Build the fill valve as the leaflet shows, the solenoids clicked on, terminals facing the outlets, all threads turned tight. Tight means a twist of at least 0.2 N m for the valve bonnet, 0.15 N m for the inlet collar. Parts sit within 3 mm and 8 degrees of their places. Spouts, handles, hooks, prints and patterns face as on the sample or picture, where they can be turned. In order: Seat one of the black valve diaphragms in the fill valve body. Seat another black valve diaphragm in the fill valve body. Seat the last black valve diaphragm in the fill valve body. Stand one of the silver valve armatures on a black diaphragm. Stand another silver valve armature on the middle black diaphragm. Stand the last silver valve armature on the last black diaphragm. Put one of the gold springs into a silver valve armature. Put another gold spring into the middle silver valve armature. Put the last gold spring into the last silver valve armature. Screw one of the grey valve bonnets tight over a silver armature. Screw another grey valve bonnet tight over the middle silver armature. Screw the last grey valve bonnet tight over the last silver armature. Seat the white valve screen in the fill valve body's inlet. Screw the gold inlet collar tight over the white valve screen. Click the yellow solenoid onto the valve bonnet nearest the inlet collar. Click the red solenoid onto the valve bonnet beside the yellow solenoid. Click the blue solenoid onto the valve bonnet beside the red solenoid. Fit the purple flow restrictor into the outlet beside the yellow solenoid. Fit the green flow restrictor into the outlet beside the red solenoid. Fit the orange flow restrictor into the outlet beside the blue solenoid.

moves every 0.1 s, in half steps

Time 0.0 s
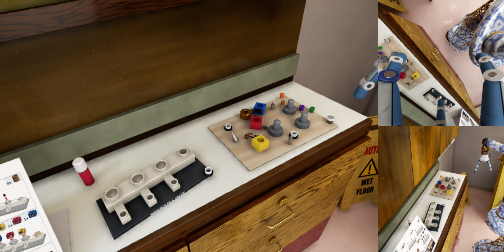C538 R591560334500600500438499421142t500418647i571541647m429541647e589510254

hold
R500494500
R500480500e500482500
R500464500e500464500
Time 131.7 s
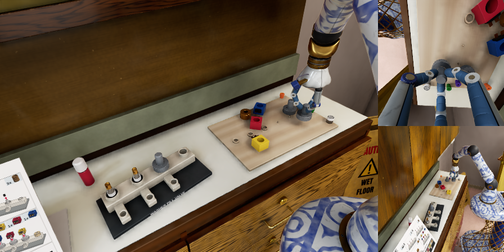C538 R590617413500600500493500600016t500485646i514508646m486508646e568513347

R469424487500456500500
R442442477500448500500
R420462469498440499500
R409480463498434499500
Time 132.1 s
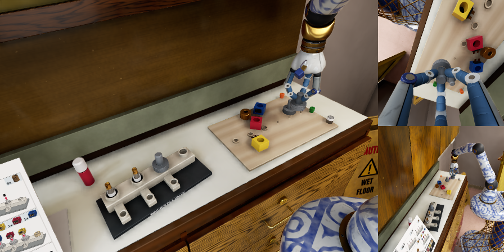C538 R578605408500600500455500589016t500485646i514509646m486508646e568506336

R403492461500430500500
R403498461500424500500
R402500461498420499500
R403500461497418501500
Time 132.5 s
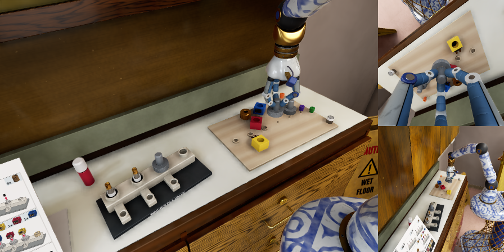C538 R557604399500600500414500550016t500485646i514509646m486508646e567503328

R407500463499418502500
R408500461500416500500
R409500463500416500500
R409498463499418502500
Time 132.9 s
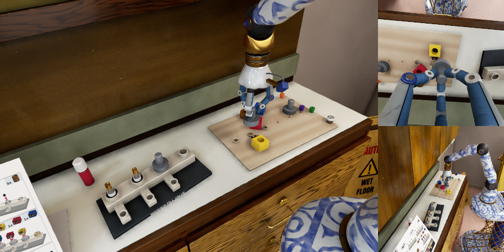C538 R537604391500600500401500488016t500485646i514509646m486508646e564502325

R411498464499418502500
R411500464500416500500
R409500463500416500500
R409500463499416502500
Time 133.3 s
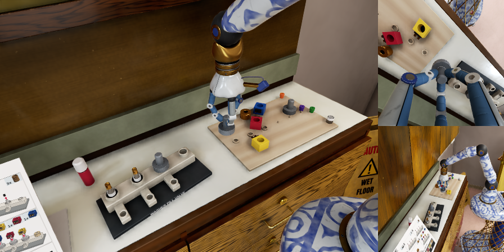C538 R519604384500600500422500437016t500485646i514509646m486508646e560503325

R409500463499418502500
R408500461500418500500e463514504
R404500459500418500500
R403500461499420502500
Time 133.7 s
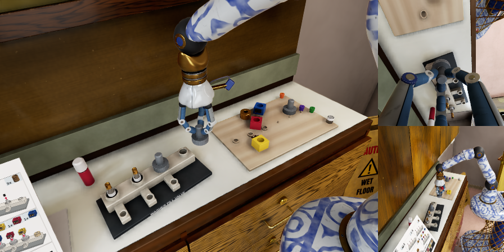C538 R499604375500600500474500403016t500485646i514509646m486508646e552507327

R403500461499422502500
R404500459501426503500
R404500459501432503500
R403500461499438502500
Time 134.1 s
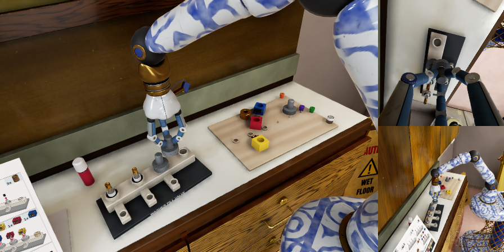C538 R475604365500600500538500408016t500485646i514509646m486508646e542513330

R407502463500444500500
R413504463502452501500
R424504469501462503500
R448506479499474502500
